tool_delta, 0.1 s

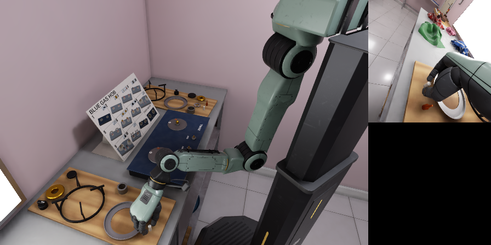R -118 828 461, -1 100 -3, -62 -3 -78, 10, tips 20 35 149, 21 76 150, 8 53 90, -14 48 80. Base. Camera 865, 1 61 80, 100 -1 0

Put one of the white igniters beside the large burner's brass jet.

R500500501500500500499t500502500i500499500m500500500r500500500
